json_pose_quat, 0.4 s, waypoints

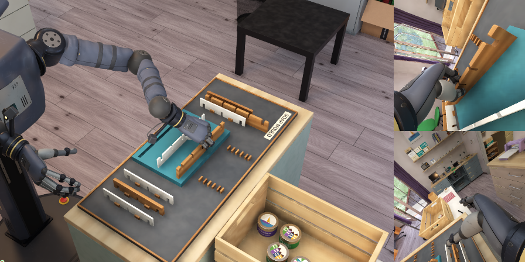R 517 -138 325, 63 66 -41, 71 -71 -6, 96, tips 15 -12 123, 21 106 124, 4 106 125, -13 107 122, -28 104 102. L 631 325 66, 10 50 -86, -99 9 -7, 5, tips 15 -37 125, 24 -56 126, 7 -57 125, -10 -43 56, -22 -42 51. Camera 1234 -667 1273, -38 60 -70, 85 53 -1
{"right": {"position": [0.517, -0.138, 0.325], "rotation": [0.230, -0.780, -0.307, -0.494], "gripper": 0.096, "thumb": [0.015, -0.012, 0.123], "index": [0.021, 0.106, 0.124], "middle": [0.004, 0.106, 0.125], "ring": [-0.013, 0.107, 0.122], "little": [-0.028, 0.104, 0.102]}, "left": {"position": [0.631, 0.325, 0.066], "rotation": [0.213, -0.658, 0.706, 0.153], "gripper": 0.005, "thumb": [0.015, -0.037, 0.125], "index": [0.024, -0.056, 0.126], "middle": [0.007, -0.057, 0.125], "ring": [-0.010, -0.043, 0.056], "little": [-0.022, -0.042, 0.051]}}

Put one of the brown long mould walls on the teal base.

{"right": {"position": [0.517, -0.139, 0.325]}, "left": {"position": [0.628, 0.327, 0.065], "gripper": 0.000, "thumb": [0.017, -0.055, 0.118], "index": [0.022, -0.047, 0.122], "middle": [0.006, -0.048, 0.122]}}
